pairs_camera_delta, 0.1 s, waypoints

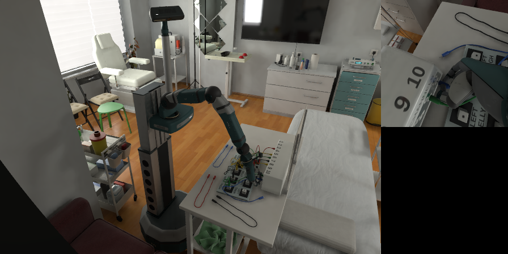R 422 320 1479, 72 45 52, -34 89 -30, 1, tips 18 35 107, 19 56 108, 7 45 62. Base. Camera 1915, -3 -87 -49

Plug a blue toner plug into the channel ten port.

position x=+1 y=-1 z=+2 rotation rx=+0.6 ry=-0.5 rz=+0.8 grip=+3 thumb thumb_x=+0 thumb_y=-3 thumb_z=+0 index index_x=-1 index_y=+3 index_z=+0 middle middle_x=+0 middle_y=+0 middle_z=+1 | base forward=+0 left=+0 turn_left=+0.1
